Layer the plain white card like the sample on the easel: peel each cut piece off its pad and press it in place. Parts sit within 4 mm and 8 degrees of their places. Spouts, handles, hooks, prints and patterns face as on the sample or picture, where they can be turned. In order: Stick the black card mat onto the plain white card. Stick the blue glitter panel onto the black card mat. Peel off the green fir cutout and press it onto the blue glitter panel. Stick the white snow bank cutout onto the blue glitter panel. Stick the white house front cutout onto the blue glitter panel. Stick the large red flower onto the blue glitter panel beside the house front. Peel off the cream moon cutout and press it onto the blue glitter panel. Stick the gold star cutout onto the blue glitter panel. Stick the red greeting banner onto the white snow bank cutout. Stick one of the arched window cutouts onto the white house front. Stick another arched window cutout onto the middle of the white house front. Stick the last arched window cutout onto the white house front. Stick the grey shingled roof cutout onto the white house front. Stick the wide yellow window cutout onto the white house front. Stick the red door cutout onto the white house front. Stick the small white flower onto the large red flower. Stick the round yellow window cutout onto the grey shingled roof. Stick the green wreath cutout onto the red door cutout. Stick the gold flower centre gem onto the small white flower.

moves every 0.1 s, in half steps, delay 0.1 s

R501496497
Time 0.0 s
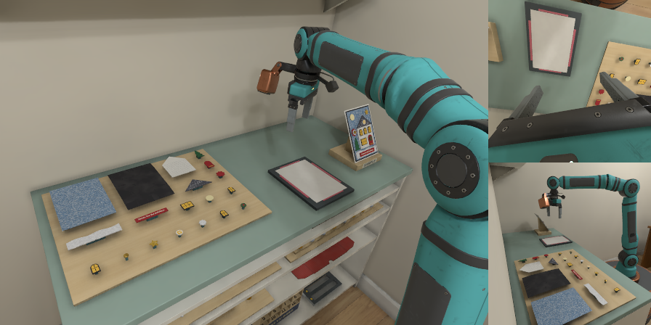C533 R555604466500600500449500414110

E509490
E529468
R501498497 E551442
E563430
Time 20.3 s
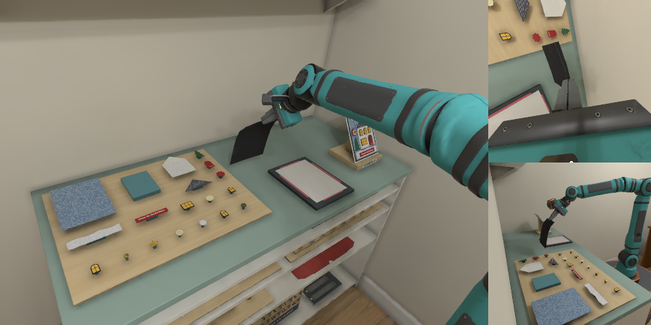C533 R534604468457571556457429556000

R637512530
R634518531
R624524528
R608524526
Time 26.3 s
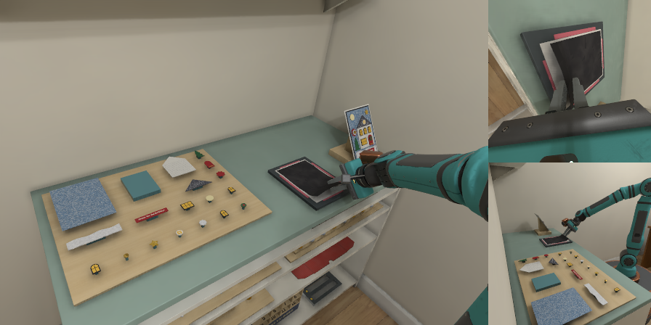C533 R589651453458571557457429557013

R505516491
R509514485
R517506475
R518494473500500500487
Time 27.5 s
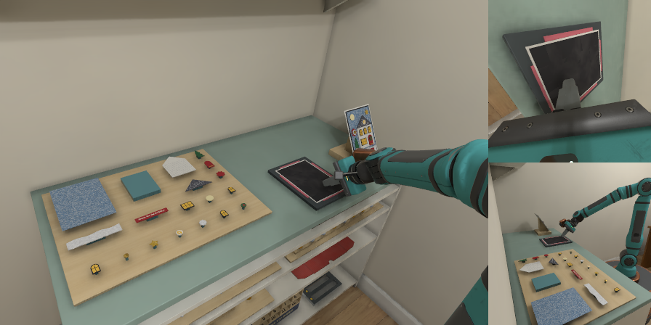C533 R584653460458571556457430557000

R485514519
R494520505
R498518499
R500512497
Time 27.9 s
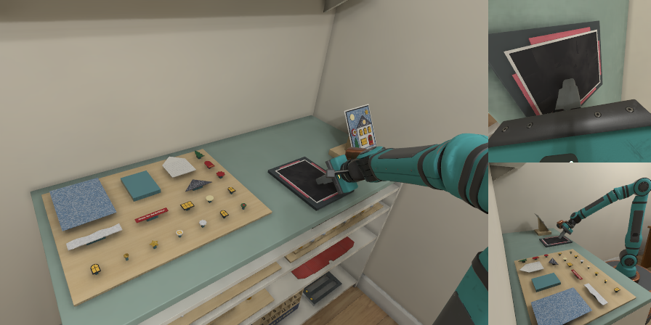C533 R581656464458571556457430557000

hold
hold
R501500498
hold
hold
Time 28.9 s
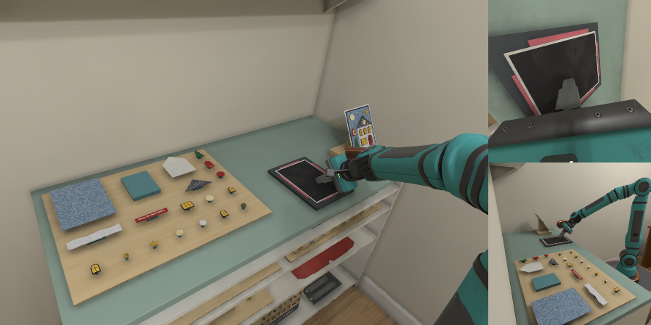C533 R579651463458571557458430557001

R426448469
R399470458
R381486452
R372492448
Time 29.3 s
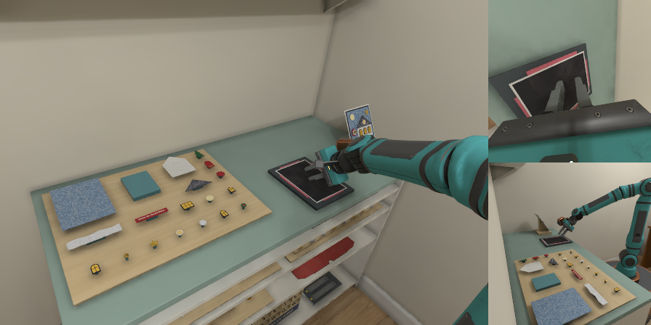C533 R565645457458571557457430557022

R370496446
R369498444
R367498446
R367498446
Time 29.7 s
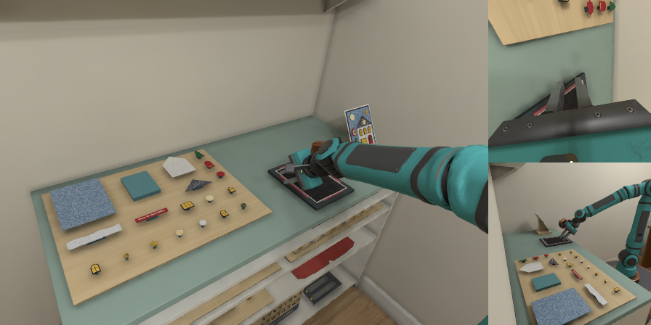C533 R543644449459571557457430557022

R368498446
R368498445
R368496446
R366496447
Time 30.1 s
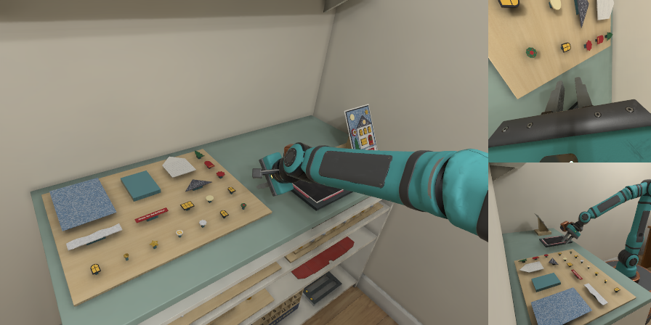C533 R524645442459571557457430557022

R366498447
R365498446
R365498446
R366498444
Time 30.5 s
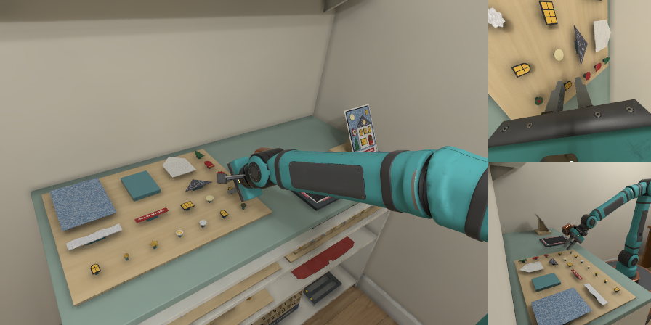C533 R499644432459571557457430557022

R368498446
R368500446
R366498447
R366500447
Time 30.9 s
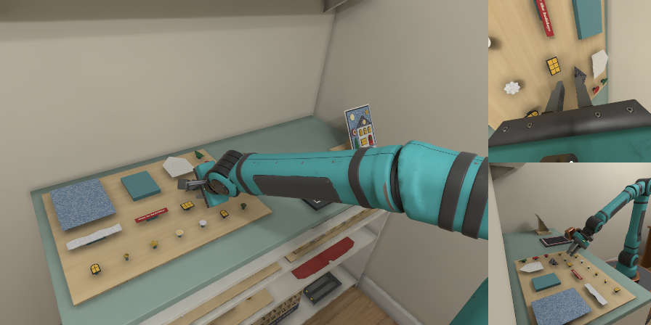C533 R480644425458571557457430557022

R368498448
R369498447
R369498447
R366498447
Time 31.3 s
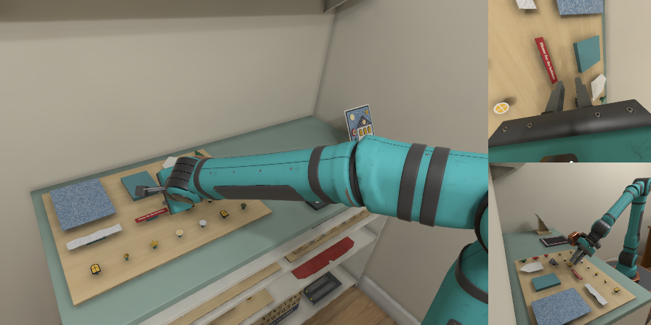C533 R456644415459571557457430557022

R366500447
R369502447
R371502448
R383504452
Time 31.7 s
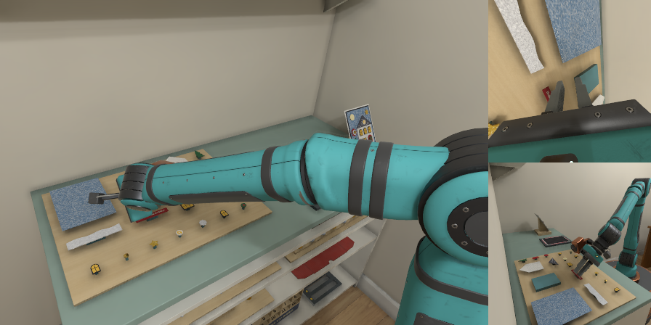C533 R434645406458571557457430557022

R398504459
R423502468
R446500478
R471500488
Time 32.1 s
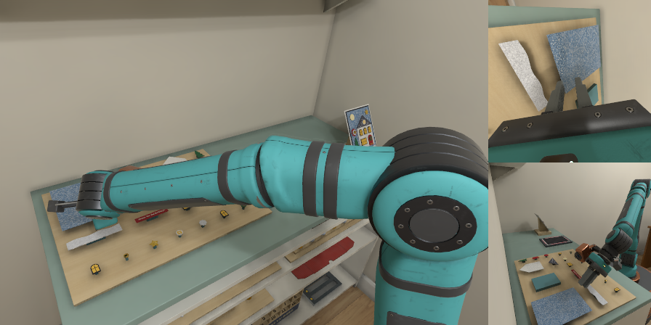C533 R419646401459571557457430557022

R485498493
hold
hold
hold
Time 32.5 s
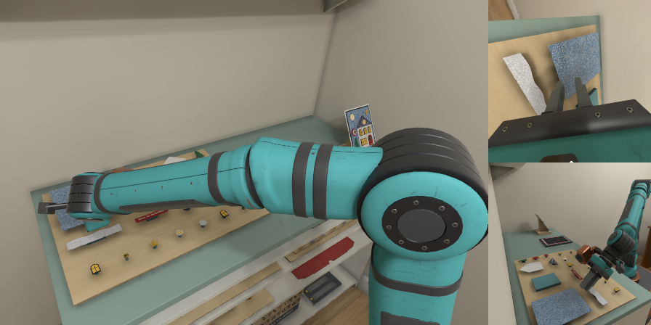C533 R417646400458571557457430557022

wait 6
R503498502
hold
hold
hold
hold
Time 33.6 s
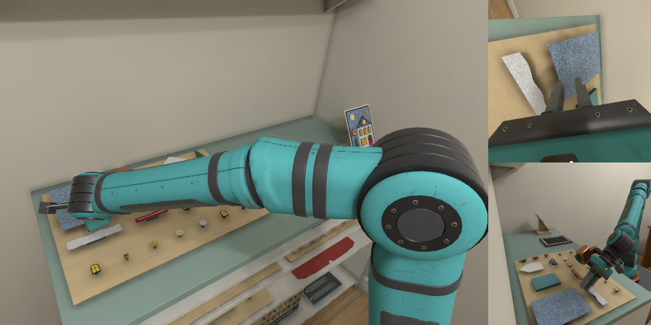C533 R417646400458571557457430557022

R499510502
R498524503
R495542506
R494550508
R495544506502498501500
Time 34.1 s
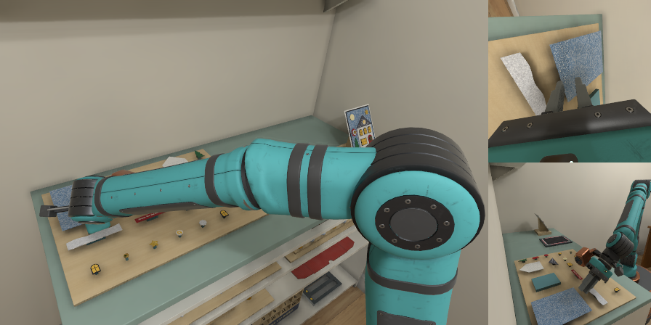C533 R416651401458571557457430557022

R496532505
R499518502
hold
hold
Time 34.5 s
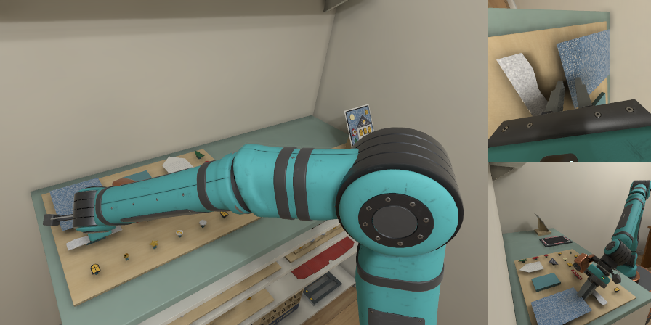C533 R416656402457570557457429556021

hold
R500498500
R499496502
R494494508
R490494513
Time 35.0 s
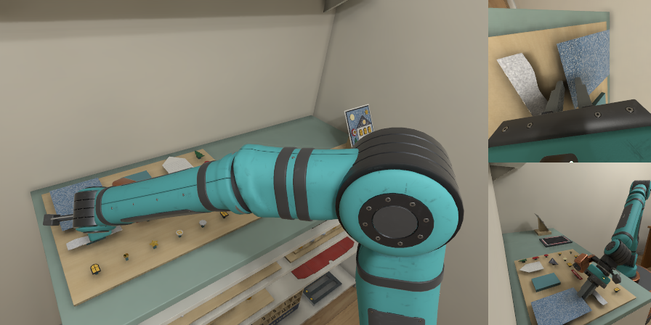C533 R415656402457570557457429556022

R493488512
R497480508
R499472504
R499470504
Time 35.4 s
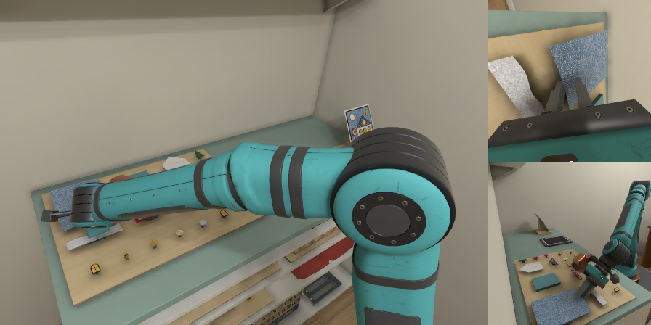C533 R414654403457571557457429556022

R499478504
hold
hold
hold
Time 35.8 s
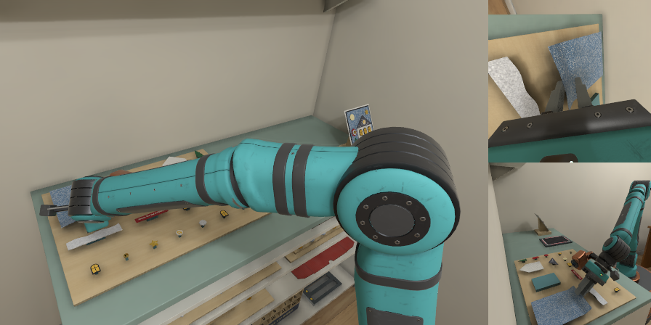C533 R414651404457571557457429556022

hold
R501496498500500500478
hold
hold
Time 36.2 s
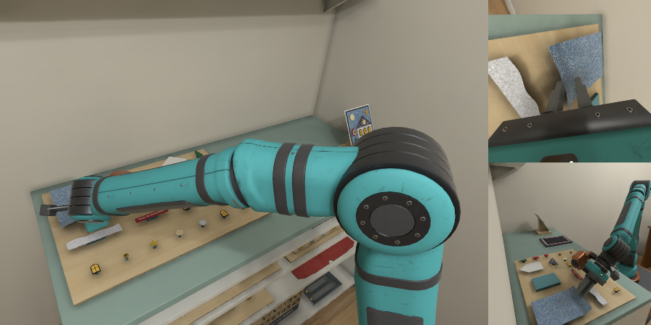C533 R414651404457571557457429556001

hold
R500490503
R497476508
R491456515
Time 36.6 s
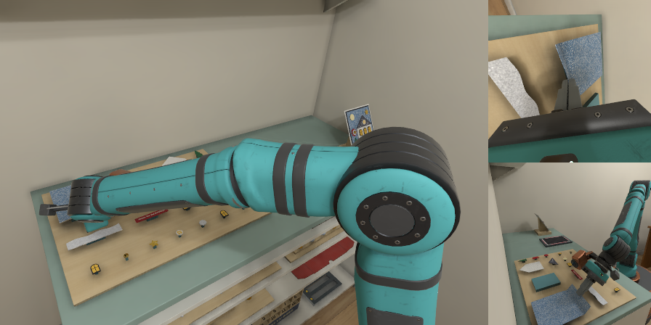C533 R413650404457571557457429556000

R482436526
R473422538
R466408547
R462396552
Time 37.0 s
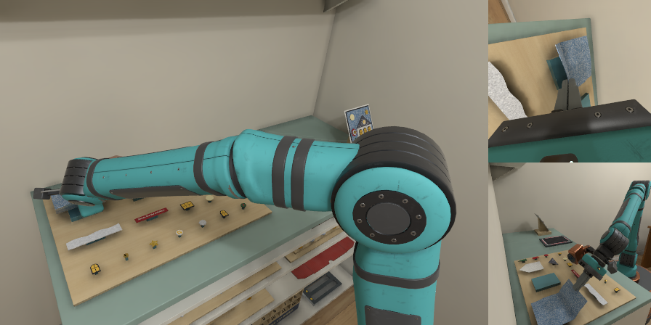C533 R409640410458571556457429556001

R461390553
R463390550
R469386542
R482388529
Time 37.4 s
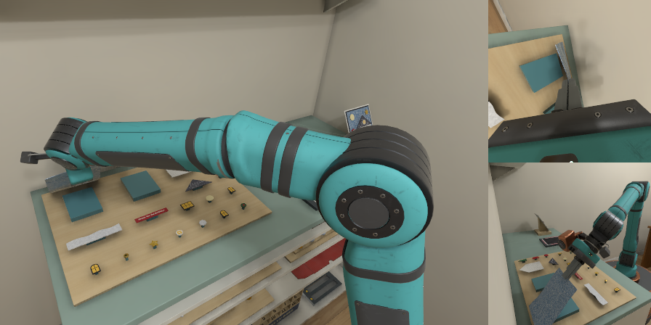C533 R403622418458571556457430556000

R493402512
R508428503
R519456502
R541474509
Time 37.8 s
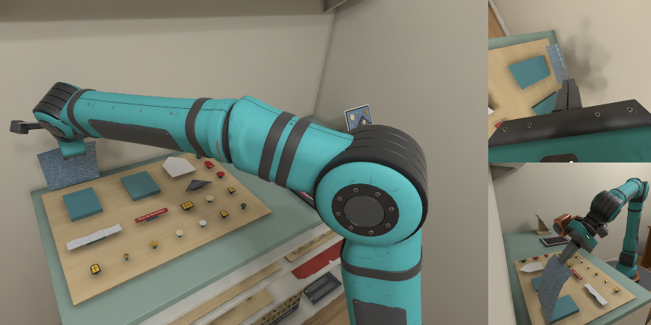C533 R403609420457571557457429556000

R568484520
R595488531
R619490540
R631494544
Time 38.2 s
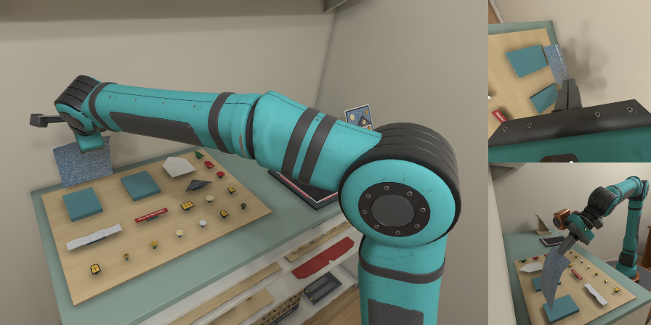C533 R416607424457570557457429556000

R638498544
R640498545
R640498545
R639498546
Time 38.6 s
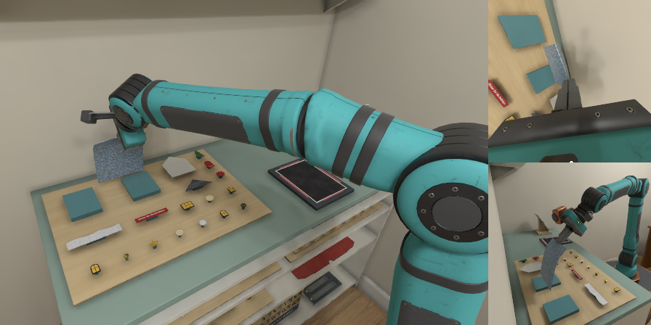C533 R438607432457570556457429556000

R637498545500502500500
R637498545
R638498543
R639496544
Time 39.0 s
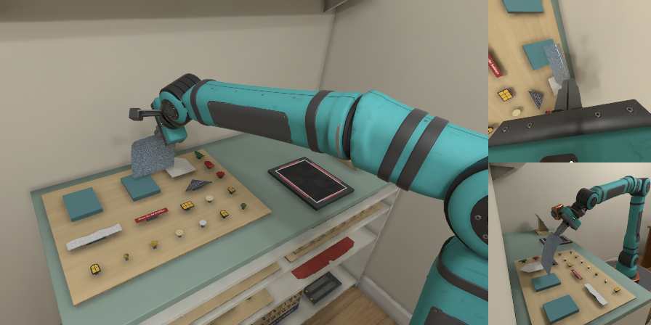C533 R458607438457570557458429556000

R639496544
R638498545
R639496544
R640498543
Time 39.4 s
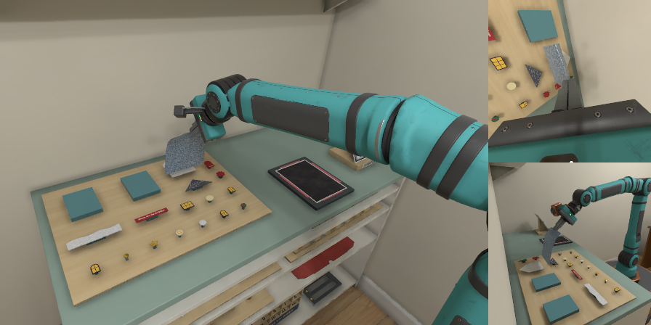C533 R483607447457570556458429556000

R640496543
R638498545
R638496545
R638498545
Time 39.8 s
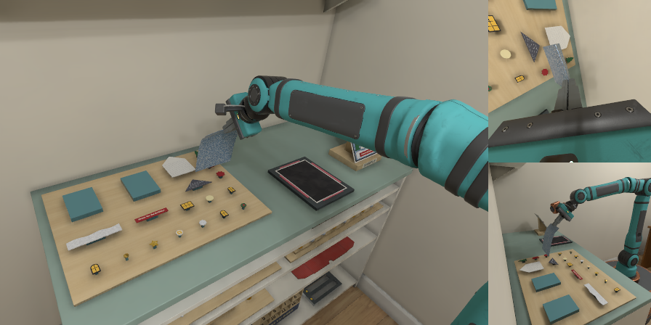C533 R506607455457570556458429556000

R638498545
R638498545
R638496545
R640498543
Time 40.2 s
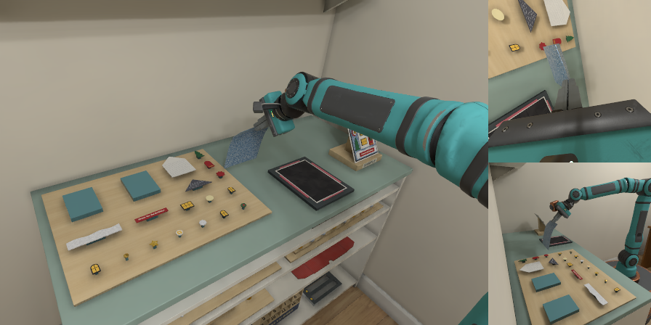C533 R526607461457570556458429556000

R638502542
R638508542
R637516544
R631522542
